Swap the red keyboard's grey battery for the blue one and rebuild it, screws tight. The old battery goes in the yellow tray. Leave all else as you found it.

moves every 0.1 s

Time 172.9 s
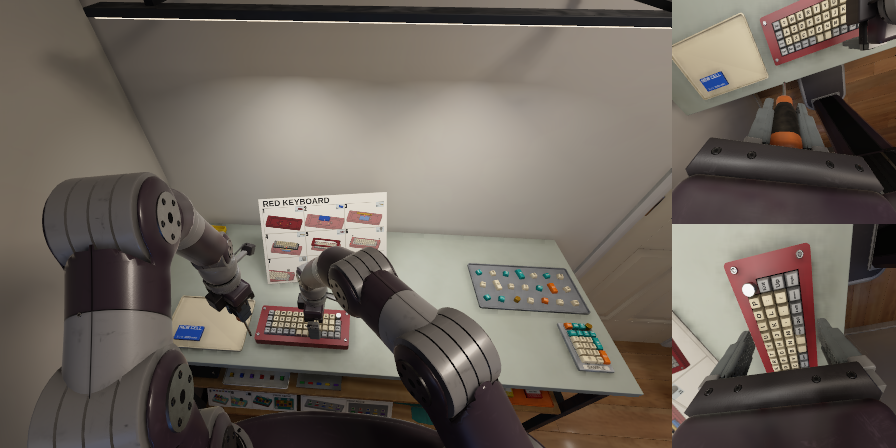C545 R491709360500600500493500400088e517600321 L448666342500600500585500447030e455551304 E504545

hold
hold
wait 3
R503499499
hold
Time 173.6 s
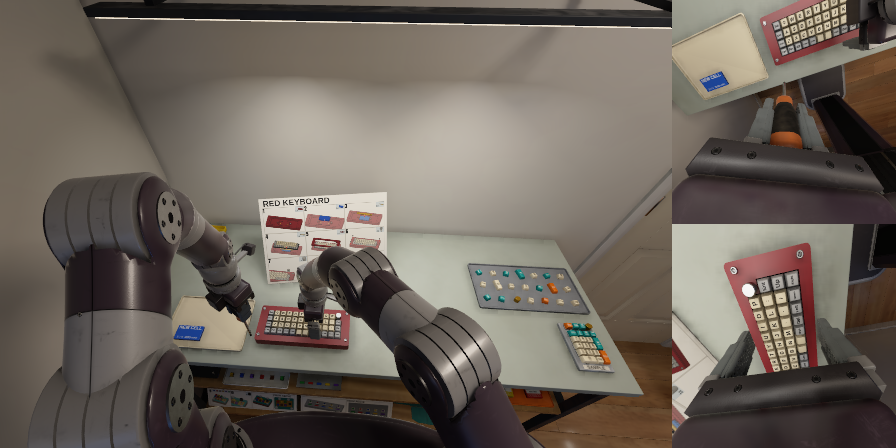C545 R491709360500600500493500400088e517600321 L448666342500600500585500447030e455551304 E504545

L502499499
hold
hold
R491502500500499500500
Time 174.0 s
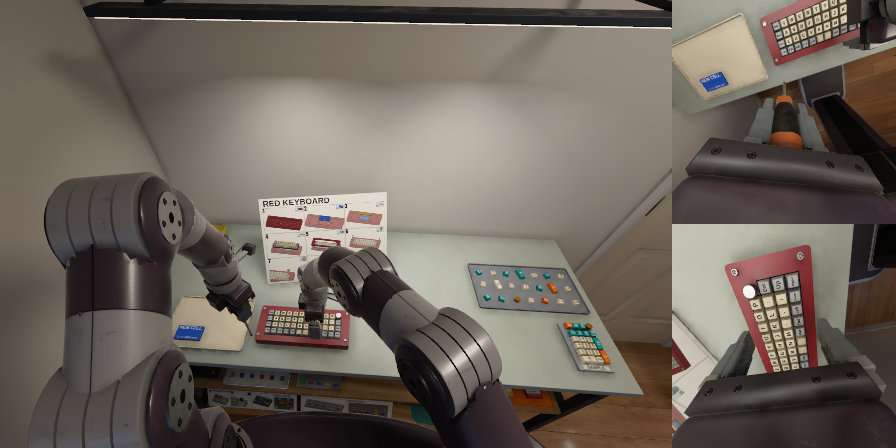C545 R491709360500600500493500400088e517600321 L448666342500600500585500447030e455551304 E504545

R481506502
R477510504
R477512504501499501500
R485513502
